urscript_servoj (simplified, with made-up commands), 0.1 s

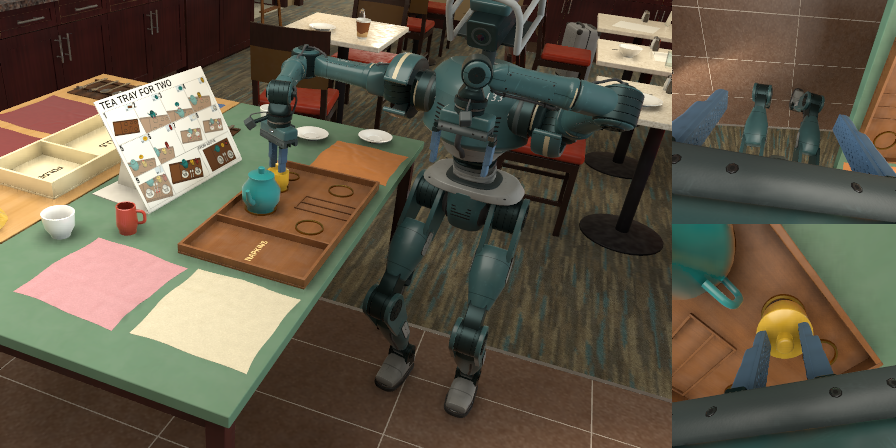R joints 78 92 -78 115 -90 89 -137, 345 -439 78, 0 0 -100, -33 -94 0, 30. L joints 120 29 -94 99 -63 96 -109, 408 84 259, 0 0 -100, 0 -100 0, 110. Torso joints 333. Base. Camera 1682 444 810, -77 -40 -49, -49 87 8
right: servoj([1.3600, 1.5973, -1.3699, 2.0041, -1.5681, 1.5594, -2.3952])
right: rq_move(185)
left: servoj([2.0883, 0.4985, -1.6371, 1.7313, -1.0923, 1.6768, -1.8978])
left: rq_move(0)
set_torso([0.333])
set_base([0.000, 0.000, 0.0000])

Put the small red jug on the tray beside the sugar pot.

right: rq_move(162)
set_base([0.000, 0.000, 0.0001])
